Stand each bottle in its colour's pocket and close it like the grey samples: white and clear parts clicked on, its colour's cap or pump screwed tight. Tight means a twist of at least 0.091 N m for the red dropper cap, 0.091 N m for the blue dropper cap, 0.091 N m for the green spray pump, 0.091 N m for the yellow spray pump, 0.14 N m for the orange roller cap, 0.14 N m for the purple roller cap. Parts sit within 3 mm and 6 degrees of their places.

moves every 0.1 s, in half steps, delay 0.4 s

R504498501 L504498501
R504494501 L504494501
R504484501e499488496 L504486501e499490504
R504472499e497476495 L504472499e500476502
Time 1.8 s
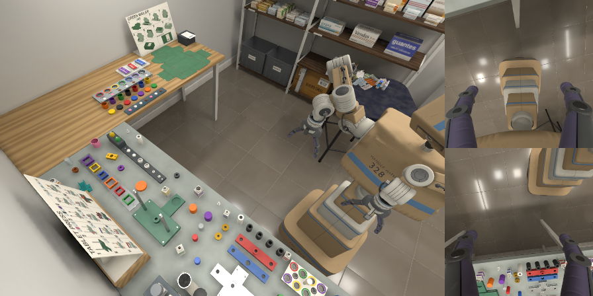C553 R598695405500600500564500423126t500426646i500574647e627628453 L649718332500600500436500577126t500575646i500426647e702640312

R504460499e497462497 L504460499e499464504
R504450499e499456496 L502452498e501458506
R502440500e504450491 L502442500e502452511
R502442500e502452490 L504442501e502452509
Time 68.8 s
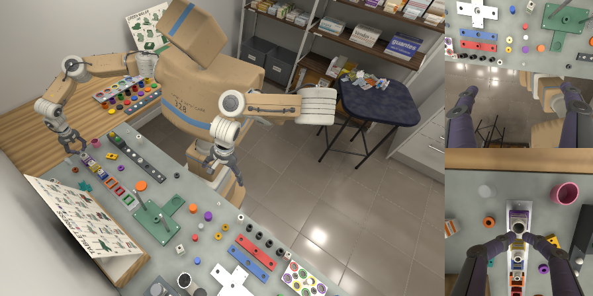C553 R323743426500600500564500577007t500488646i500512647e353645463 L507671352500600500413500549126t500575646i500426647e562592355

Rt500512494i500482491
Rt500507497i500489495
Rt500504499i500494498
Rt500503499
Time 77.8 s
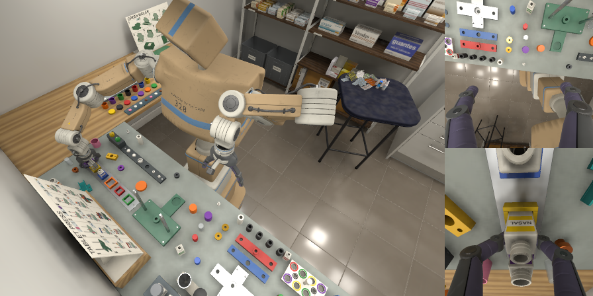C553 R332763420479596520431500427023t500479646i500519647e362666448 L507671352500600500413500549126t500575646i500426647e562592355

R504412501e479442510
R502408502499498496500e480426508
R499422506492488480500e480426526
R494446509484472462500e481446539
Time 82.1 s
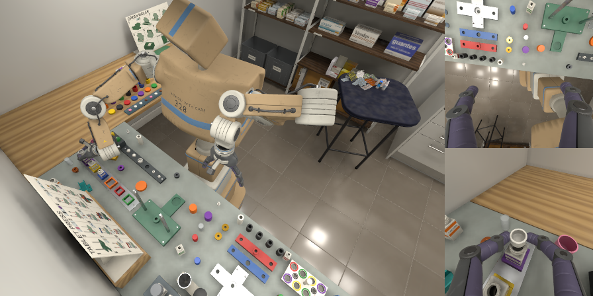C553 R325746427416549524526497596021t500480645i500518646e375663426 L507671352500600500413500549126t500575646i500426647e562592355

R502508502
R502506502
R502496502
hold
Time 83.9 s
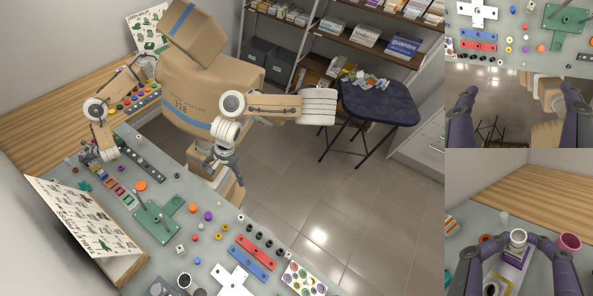C553 R325749427416549524526497596021t500480645i500518646e376665426 L507671352500600500413500549126t500575646i500426647e562592355

Rt500519492i500473487
Rt500524489i500466482
Rt500524488i500465481
hold
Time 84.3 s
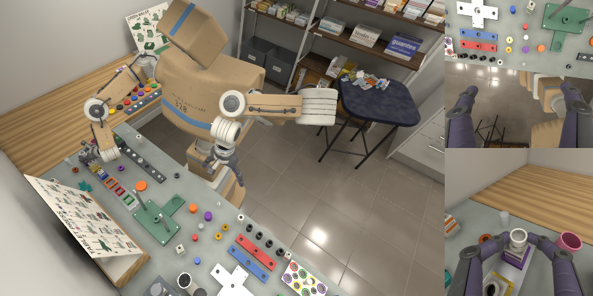C553 R325749426416549524526497596021t500481645i500518646e376666426 L507671352500600500413500549126t500575646i500426647e562592355

R502506502t500524489
R502510502
R504512501
R502498502500500500500
R503496503
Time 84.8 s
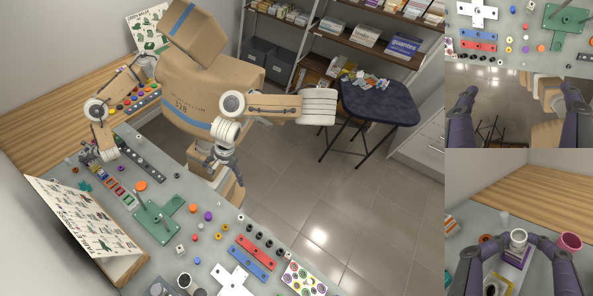C553 R325749426416549524526498596019t500482645i500518646e376666426 L507671352500600500413500549126t500575646i500426647e562592355

hold
hold
hold
hold
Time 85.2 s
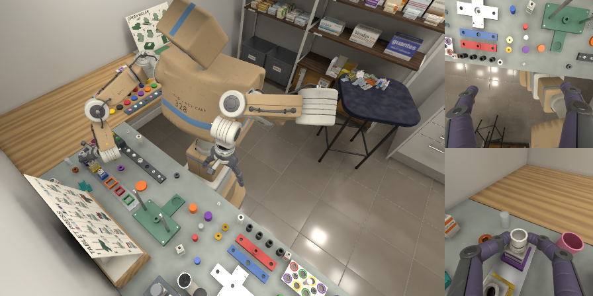C553 R324749426416548524527497596019t500482645i500518646e376667426 L507671352500600500413500549126t500575646i500426647e562592355

R508498502500500498500
Rt500520492i500471486
R508498502t500516494i500475489
Rt500512496i500482493
R504498501t500504498i500494498
Rt500500499i500501500
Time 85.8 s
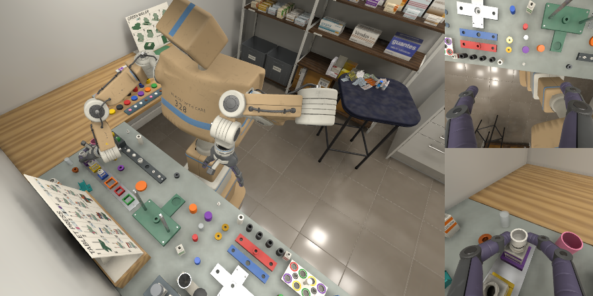C553 R325749426416549524526497596020t500482645i500517646e376666426 L507671352500600500413500549126t500575646i500426647e562592355

Rt500498500i500503500
Rt500496500i500505500
Rt500493500i500508500
Rt500492500
Rt500496500
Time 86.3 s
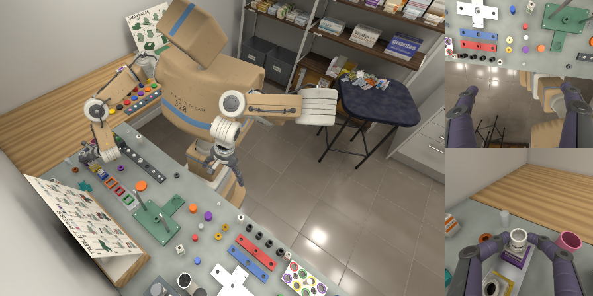C553 R325749426416549524527497596023t500479645i500519646e376666426 L507671352500600500413500549126t500575646i500426647e562592355

Rt500499501i500502500
hold
hold
hold
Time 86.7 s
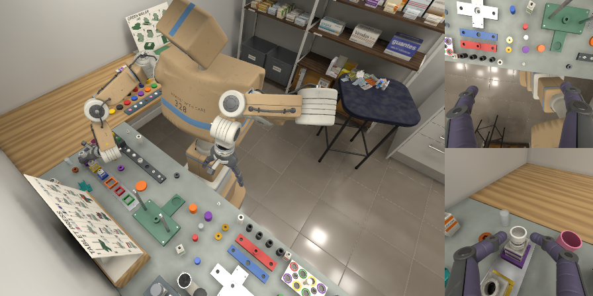C553 R325749426416549524526497596039t500472645i500527646e376666426 L507671352500600500413500549126t500575646i500426647e562592355

R502494502497500497500
R499484504488504481500
R497472505475512464500e421416563
R495466505452532459500e409408597
R493464503432554463500e419424617
R493472503428570464500e440444616
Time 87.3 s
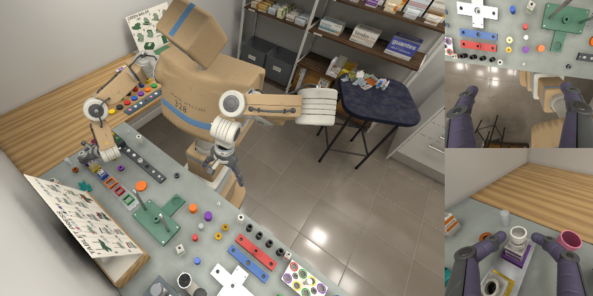C553 R325749426417551524526498596039t500472646i500527646e376666426 L507671352500600500413500549126t500575646i500426647e562592355

R496482501432578463500e457476613
R496488501437588460500
R493492505448590458500
R493492503456592456500
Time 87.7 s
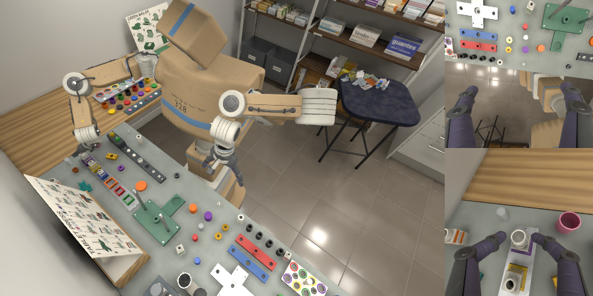C553 R325744427440578518553521582039t500472646i500527646e360649443 L507671352500600500413500549126t500575646i500426647e562592355

R493494503467588456500
R497496503477572464500
R500496502486554472500
R502496502493530484500e501502484
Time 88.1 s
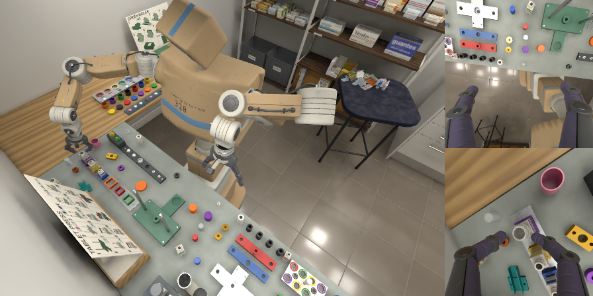C553 R324743427478597507597520516039t500472646i500527646e353646465 L507671352500600500413500549126t500575646i500426647e562592355

hold
hold
hold
hold
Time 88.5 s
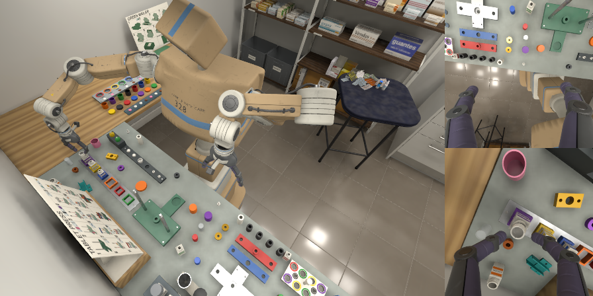C553 R323742427499600500597501477039t500472646i500527646e353648465 L507671352500600500413500549126t500575646i500426647e562592355

hold
R504496499
Rt500505500i500495500
R502496498
Rt500505500
Rt500505500i500495500
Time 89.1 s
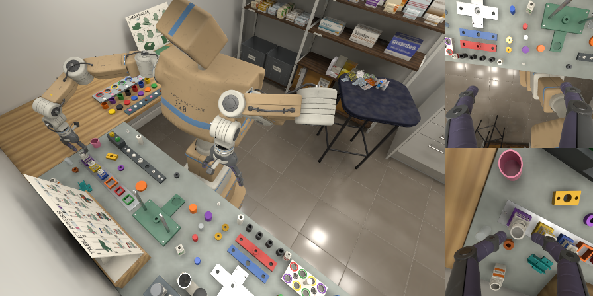C553 R323742427500600500597500475039t500472646i500527646e353647465 L507671352500600500413500549126t500575646i500426647e562592355

Rt500505500i500496500
Rt500505500i500496500
Rt500505500i500496500
Rt500505500i500496500
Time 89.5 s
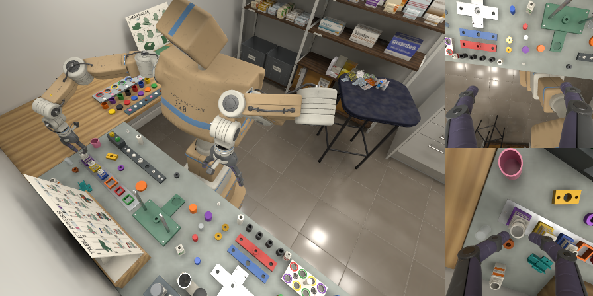C553 R323742426500600500597500475029t500477646i500523646e354647464 L507671352500600500413500549126t500575646i500426647e562592355

Rt500505500i500496500
Rt500505500i500495500
Rt500505500
Rt500505500i500495500
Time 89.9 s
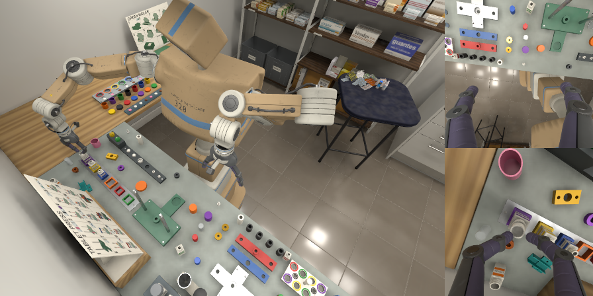C553 R323742426500600500597500475018t500484646i500518646e354647464 L507671352500600500413500549126t500575646i500426647e562592355

Rt500505500i500495500
Rt500505500i500495500
Ri500495500
Ri500495500
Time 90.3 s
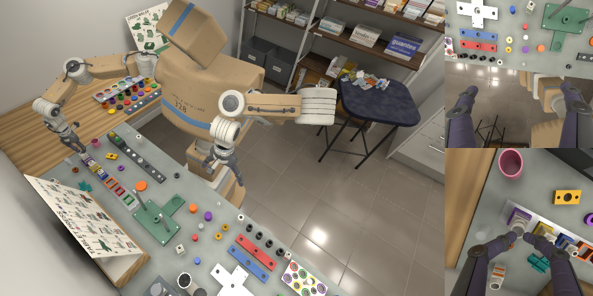C553 R323742426500600500597500475007t500490646i500513646e354647464 L507671352500600500413500549126t500575646i500426647e562592355

Ri500495500
Rt500506497i500492496
Rt500505498i500494497
hold
hold
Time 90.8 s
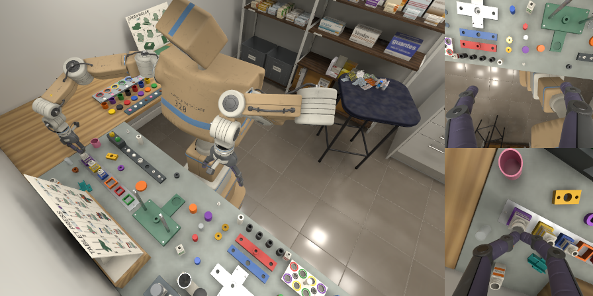C553 R323742426500600500597500475000t500494647i500508647e354647464 L507671352500600500413500549126t500575646i500426647e562592355

hold
hold
R504496501t500503498i500495498
R506496501
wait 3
R504498501
R504502501
R504506501i500496498
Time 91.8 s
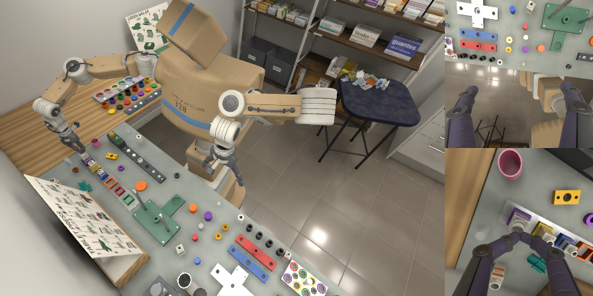C553 R323742426500600500597500475000t500495646i500508647e353647464 L507671352500600500413500549126t500575646i500426647e562592355

R502508500t500503499
R502510500
R503510503t500502498
R502512502
R501512504
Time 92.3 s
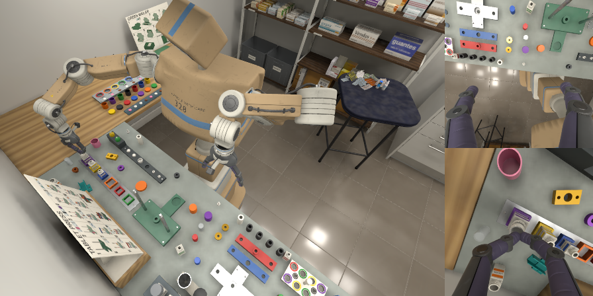C553 R324744426500600500597500475000t500495646i500508647e354648464 L507671352500600500413500549126t500575646i500426647e562592355

R501514504i500498500
R503516505t500507497i500490496
R503520505t500514493i500480490
R501524506t500518491i500474486
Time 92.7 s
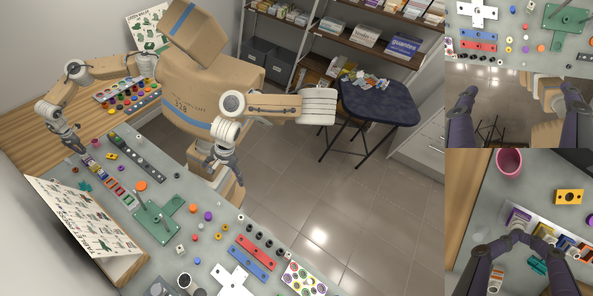C553 R324745426500600500597500475000t500494645i500506645e354649463 L507671352500600500413500549126t500575646i500426647e562592355

R499526506
R501524506t500499502i500501503
R499498504
Rt500500501i500501503
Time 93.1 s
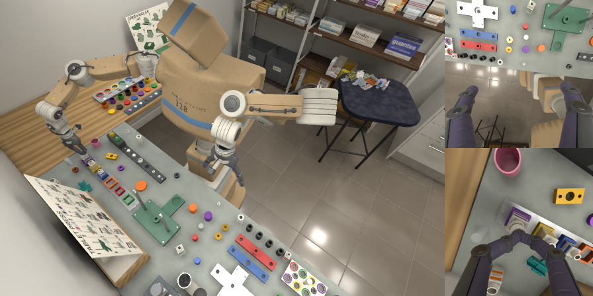C553 R324746426500600499597500475000t500496644i500506644e354650462 L508671352500600500413500549126t500575646i500426647e562592355

Ri500498501
R503504503t500507497i500492497
Rt500513493i500482491
Rt500519489i500474484
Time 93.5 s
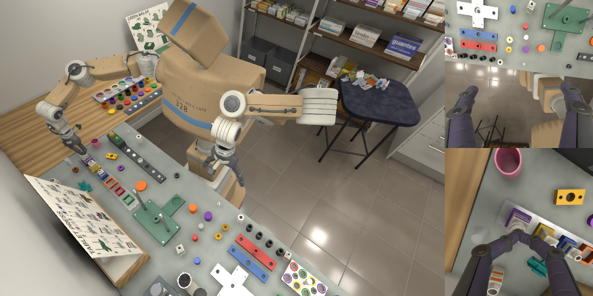C553 R324746426500600500597500475000t500494646i500507646e354650462 L507671352500600500413500549126t500575646i500426647e562592355

hold
Ri500475485
hold
hold
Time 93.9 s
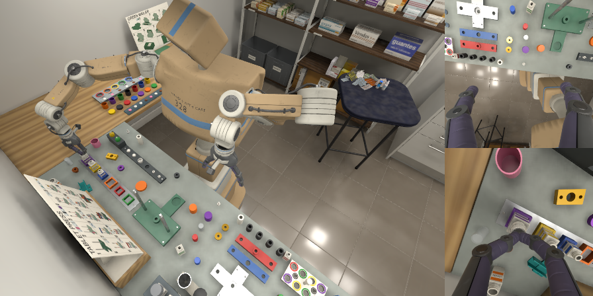C553 R323746426500600500597500475000t500495646i500506645e354650463 L507671352500600500413500549126t500575646i500426647e562592355

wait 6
R503496503
R503490503t500513493i500481489
R503486503t500498498i500498497
R502482502t500484501i500514501
R502482502t500481501i500518502
R503484503
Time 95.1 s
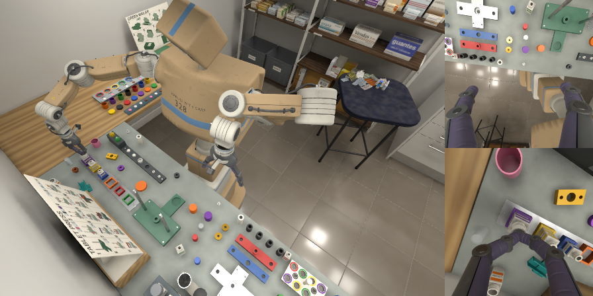C553 R324746426500600500597500475000t500495645i500505645e354650463 L507671352500600500413500549126t500575646i500426647e562592355

Ri500510501
hold
hold
hold
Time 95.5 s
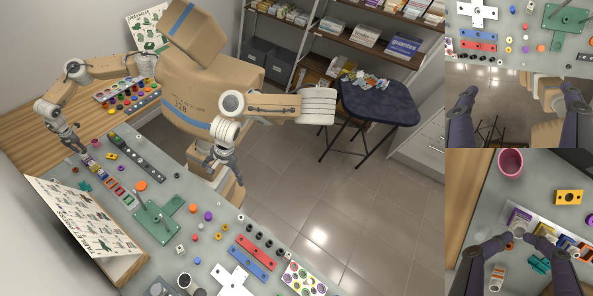C553 R323744426500600500597500475021t500480646i500517646e354648464 L507671352500600500413500549126t500575646i500426647e562592355

hold
R512478503 L521518488500494500500t500488500i500512500
R524456503 L539540474500486500500
R550436505 L562562460500476500500t500489500i500511500
R574426506e496460546 L578576452500468500500t500493499i500510499
R592420508e498450545 L585582447500460500500t500494500i500511500
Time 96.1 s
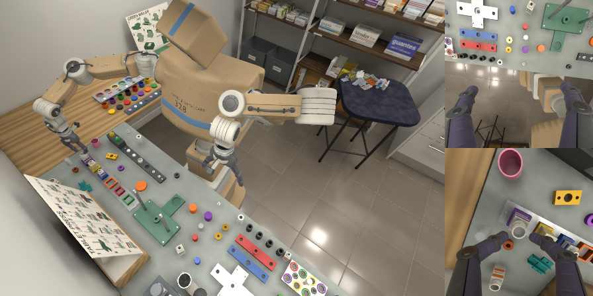C553 R323743427500600500597500475032t500475646i500524646e354648464 L507671352500600500413500549126t500575646i500426647e562592355

R600420510e503444533 L585584447498456500500t500494500i500511500
R598420509e506448522 L583582448498454500500t500494500i500512500
R596420509e508448512 L583584448498452500500t500493500i500512500
R597414507e509442504 L585584449498448500500t500493500i500512500
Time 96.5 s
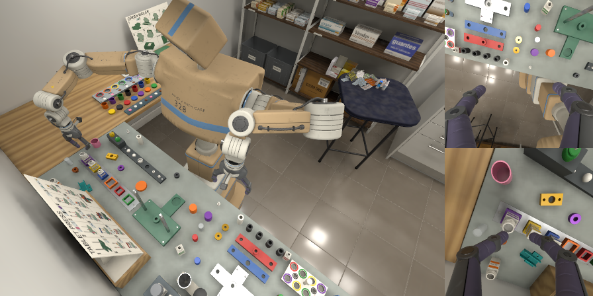C553 R332732427500600499597500475032t500475646i500524646e353642472 L517682345500600501406500535105t500561646i500440647e570600350

R595416506e513438497 L584584451496448499500t500492500i500512500
R592414508e518432492 L585584449496448499500t500492500i500512500
R586420509e521430490 L583582447496450499500t500492500i500511500e535564508
R570436509e521438490 L586580445498450500500t500492500i500505500e529566508
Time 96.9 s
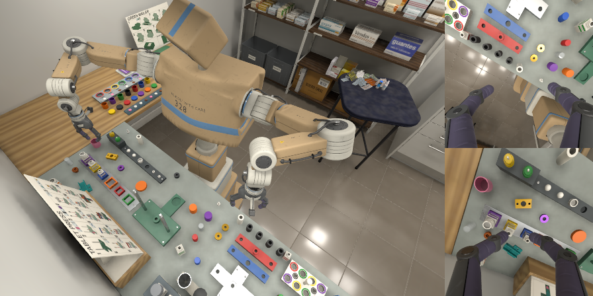C553 R351716428499600499597501475032t500475646i500524646e354631479 L534700333500600502400500504083t500553646i500454647e583615348

R550454507e516456491 L588580443498450500500t500491500i500504500e523564507
R526476504 L586576445496452499500t500488500e510554502
R510490502 L586574445496454499500t500496499i500509498e503548497
L582576444496460499500t500481495i500530489e490542490
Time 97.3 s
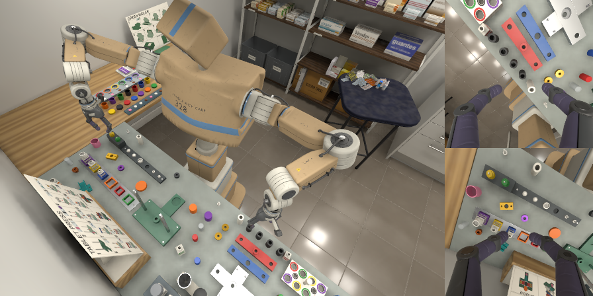C553 R370700429499600499597501475032t500475646i500524646e357619479 L550717323500600501405500469060t500544646i500467647e592628349

L579578448498464500500t500494499i500507498e478546481
L555564463496474499500t500480495i500520493
L534548477496482499500t500506502i500483505
L513524488t500507502
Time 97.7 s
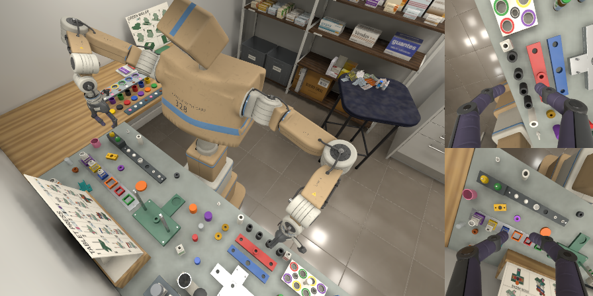C553 R377694429500600500597500475032t500475646i500524646e359613479 L568734311500600501421500439044t500532646i500472647e595639350

L503508497i500482505
hold
hold
hold
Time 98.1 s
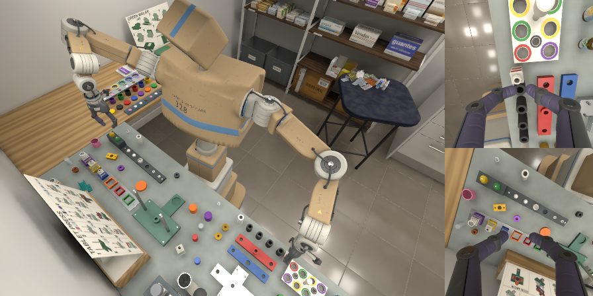C553 R377694429500600500597500475032t500475646i500524646e359613479 L581749303500600501435501424019t500521644i500485643e590648346

hold
R497500503 L497494503
hold
R497500505 L497494503
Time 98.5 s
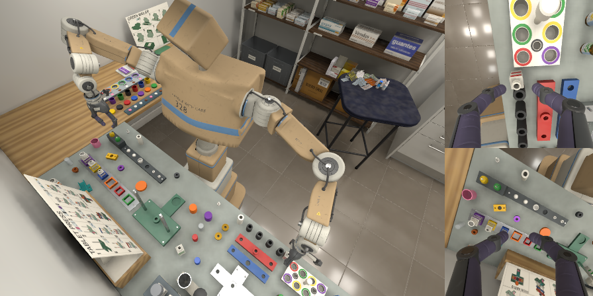C553 R377694429500600500597500475032t500475646i500524646e359613479 L581749302500600500435500424041t500529646i500472646e591648346

hold
hold
hold
L502514509500488500500
L503532513500478500500
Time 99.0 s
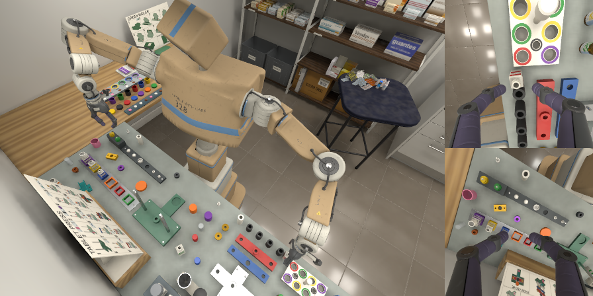C553 R376694430500600500597500475032t500475646i500524646e359614479 L580749302500600500435500424041t500529646i500472646e591647347

L502544511500480500500
L501544506t500496500i500505500
L499528504
L500510502t500496500
L500498502t500496500i500505500
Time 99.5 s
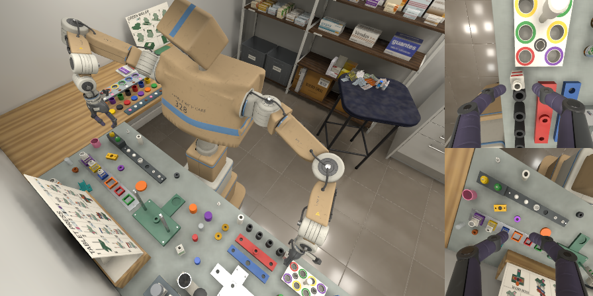C553 R376694430500600500597500475032t500475646i500524646e359614479 L581752304500600500441500419041t500529646i500472646e590649347

Lt500496500i500505500
Lt500496500
Lt500496500i500505500
Lt500496500i500505500
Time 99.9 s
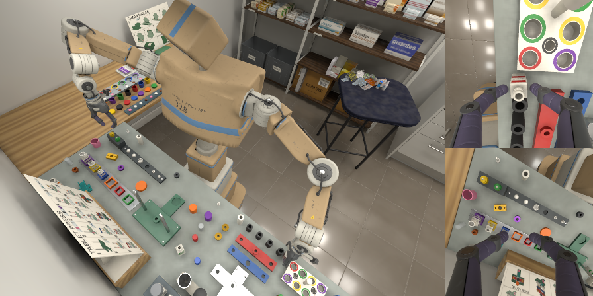C553 R376694430500600500597500475032t500475646i500524646e359614479 L581759304500600500444500417032t500525646i500476646e588653345

Lt500499500i500502500
Lt500496498i500507497
L502492502t500492497i500513495
L502468502t500491496i500514494
L499438504t500490497i500514495
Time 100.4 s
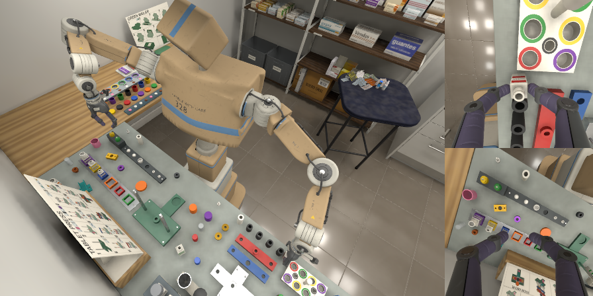C553 R376694430500600500597500475032t500475646i500524646e359614479 L581759304500600500444500417023t500520646i500481647e588653345

L490422508
L478420518
L449426536
L419436554
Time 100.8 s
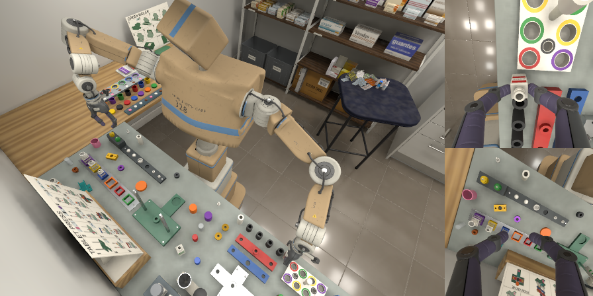C553 R376694430500600500597500475032t500475646i500524646e359614479 L581753304500600500444500417021t500520645i500482646e591649347

L400452566502494500500
L392462573502490500500e486486487
L385470577502486500500e468486477
L383478579502484500500e453486463
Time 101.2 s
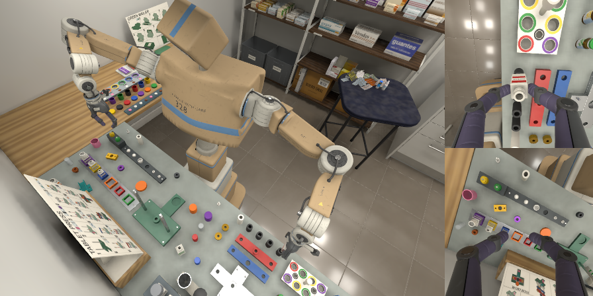C553 R376694430500600500597500475032t500475646i500524646e359614479 L574740309500600499444499417021t500520646i500482646e596645350

L385488577502484500500
L383492577502482500500
L381496578502482502500e399490447
L383500577502482502500e382488450
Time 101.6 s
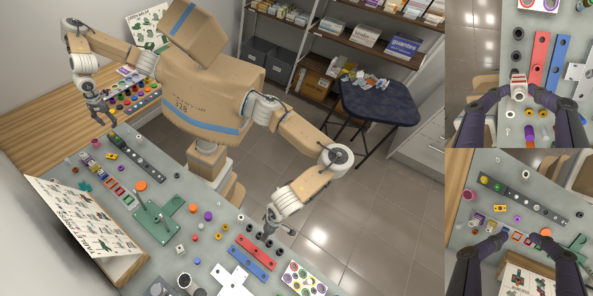C553 R376694430500600500597500475032t500475646i500524646e359613479 L552733323500600499450499413021t500520646i500482646e594642349

R502498502 L386500573502484502500e372490458
L392502571504488501500
L413496559502492500500
L439492544502494500500e420490493
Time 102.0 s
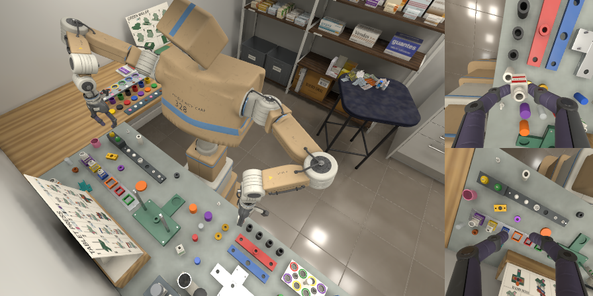C553 R376694430500600500597500475032t500475646i500524646e359613479 L525732340500600499462499407021t500520646i500482646e572639337

L470492524e457486499
hold
hold
hold
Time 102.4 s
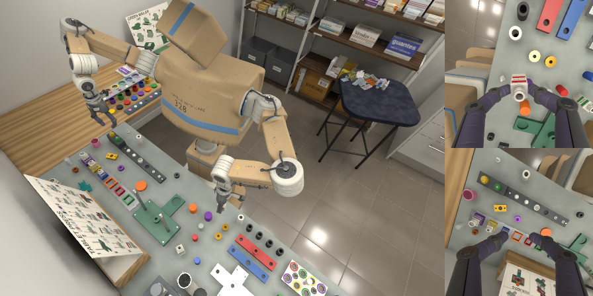C553 R376694430500600500597500475032t500475646i500524646e359613479 L508732351501600499468500405021t500520646i500482646e553639333

hold
hold
L504500501
hold
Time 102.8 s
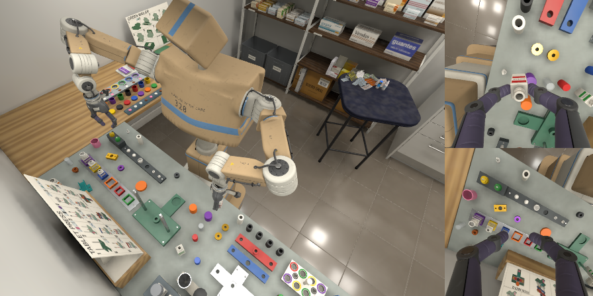C553 R376694430500600500597500475032t500475646i500524646e359613479 L506731353500600500469500405021t500520646i500482646e548638333

hold
hold
B500498497
B501492487
B501484472
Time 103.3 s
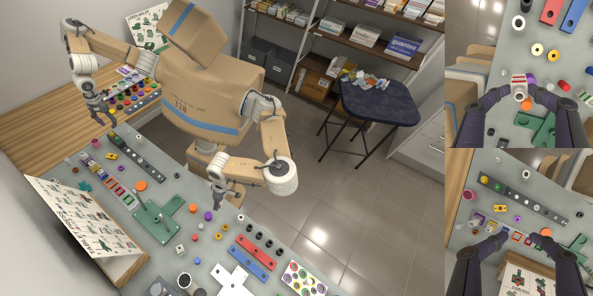C553 R376694430500600500597500475032t500475646i500524646e359613479 L506732353500600500469500405021t500520646i500482646e548638333

B501475456
B501468444
B501462433
B501458426
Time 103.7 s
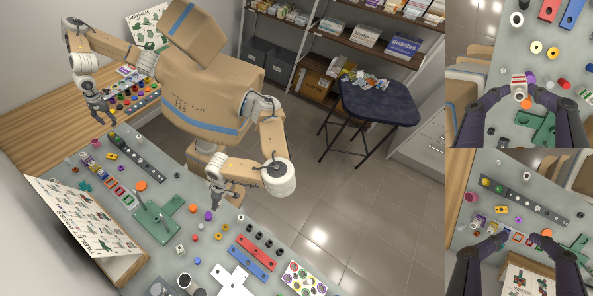C553 R374694435500600500596500472032t500475646i500524646e357613485 L501732353500600500466500406021t500520646i500482646e542638332

B501456423
B501455423
B501457426
B501461432
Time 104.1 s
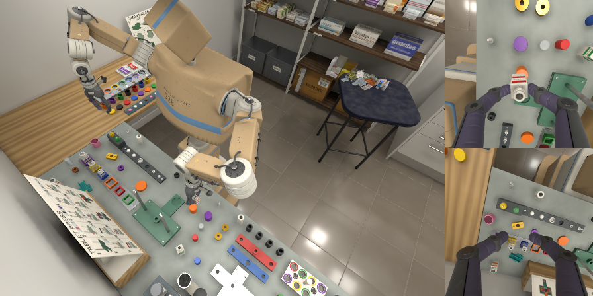C553 R362694459500600500590499457032t500475646i500524646e355614507 L475732359500600500452500412021t500520646i500482646e518638331

L504498499500500502500 B501467442
B501475457
B501483470
B500493487
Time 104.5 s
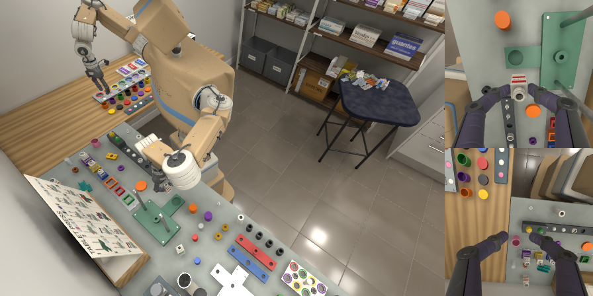C553 R352694495500600499579499439032t500475646i500524646e356614543 L442732373501600500434500425021t500520646i500482646e478638337

hold
hold
hold
hold
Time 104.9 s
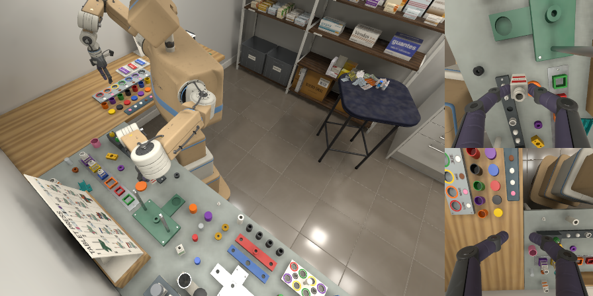C553 R351694515500600499572499431032t500475646i500524646e360613564 L426732383500600500426500432021t500520646i500482646e455638344

L472502498498498500500
L441510491496496499500
L406514490492494500500
L383516493488492499500
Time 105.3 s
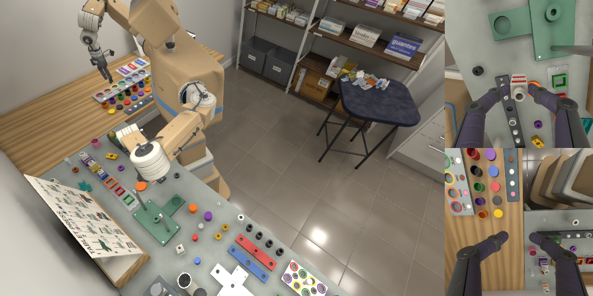C553 R351694514500600500572500431032t500475646i500524646e360613566 L426732383500600500426500432021t500520646i500482646e454638344

L373518499484490501500
L371524502484488501500
L380542507483488502500
L396560506485490503500
